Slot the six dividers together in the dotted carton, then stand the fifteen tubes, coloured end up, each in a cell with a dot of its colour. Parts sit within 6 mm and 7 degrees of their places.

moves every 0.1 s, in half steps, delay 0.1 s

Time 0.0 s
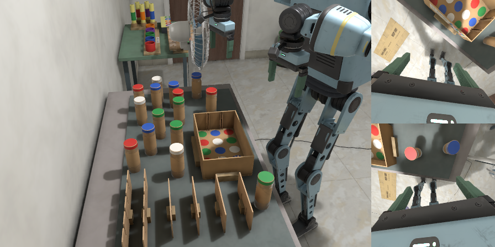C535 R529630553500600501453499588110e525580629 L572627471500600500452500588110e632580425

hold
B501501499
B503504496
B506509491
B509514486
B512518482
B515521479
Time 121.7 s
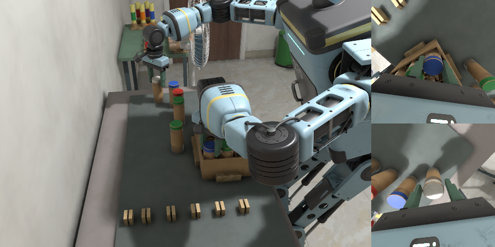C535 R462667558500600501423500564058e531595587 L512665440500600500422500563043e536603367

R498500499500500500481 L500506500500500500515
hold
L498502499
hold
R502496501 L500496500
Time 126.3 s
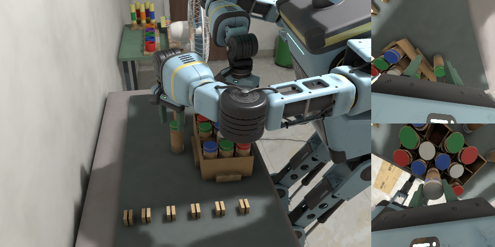C535 R535645469500600501423500564043e521572542 L483649453500600500422500563058e524594388

R500560500
R500564500
R500558500
R500544500
R500530500
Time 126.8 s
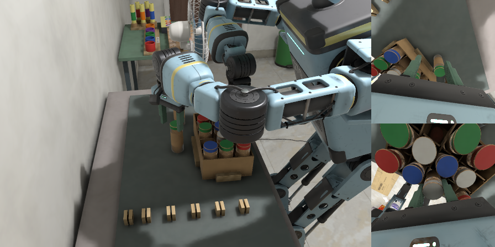C535 R536662469500600501423500564043e519581540 L482649453500600500422500563058e524594388

R500514500
hold
hold
R500502500500500500515
hold
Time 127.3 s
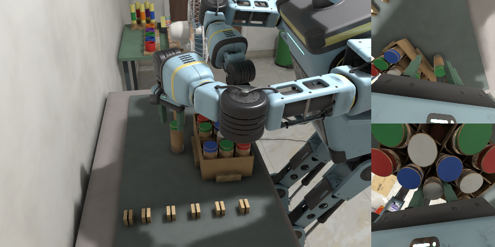C535 R536666469500600501423500564043e519584539 L483649453500600500422500563058e524594388

hold
hold
R500490500
R500474500
R499458502
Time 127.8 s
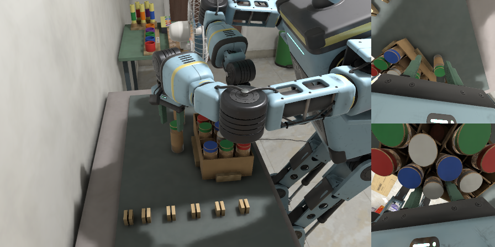C535 R536664469500600501423500564058e519584539 L483649453500600500422500563058e524594388

R499444502e505464510
R487444518e506462526
R468456544e506474555
R451474566e506486582
R441490581e510498590
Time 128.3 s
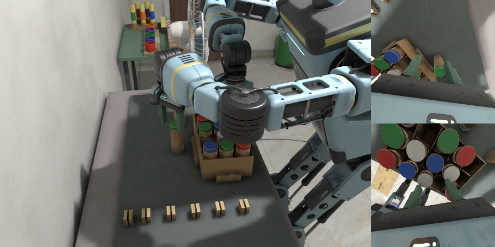C535 R531652476500600501423500564058e520575547 L483649453500600500422500563058e524594388

R436496587e515500590
R436500587
R436500587
R436500587
R436500587 L500496506
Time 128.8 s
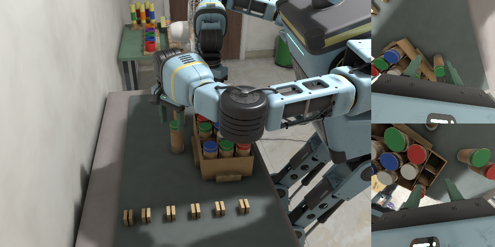C535 R515651497501600500423500564058e525576571 L483649453500600500422500563058e524594388

R436500587502500501500e529504562 L501490517
R436500587e528502553 L504490538
R436498587e526506546 L508494565
R434500589e524512542 L510508574
R434500589e522508535 L506524566
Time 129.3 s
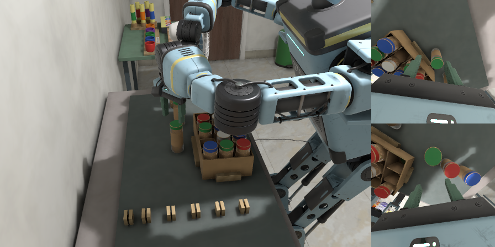C535 R496651524501600501423500564058e533579588 L484647463500600500422500563058e522594395

R440504583 L505534544
R445504574 L501530520
R456508557 L500524503
R470514538 L500514500
R485516521 L500506500
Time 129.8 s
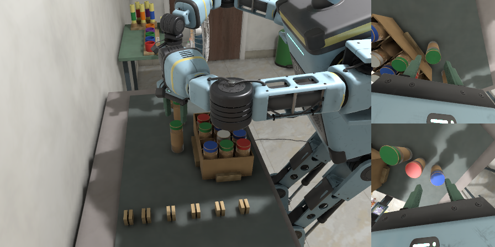C535 R482652544501600500423500564058e537582595 L485655471500600500422500563058e520597403

R493512508
R499506502
R501504498
hold
hold
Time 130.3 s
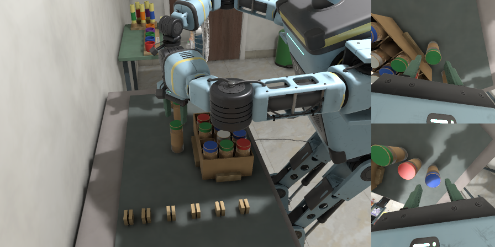C535 R481655546500600501423500564058e537584595 L485655471500600500422500563058e520597403

hold
L498512499
L500524497
L501538498
L500546500
L500542500
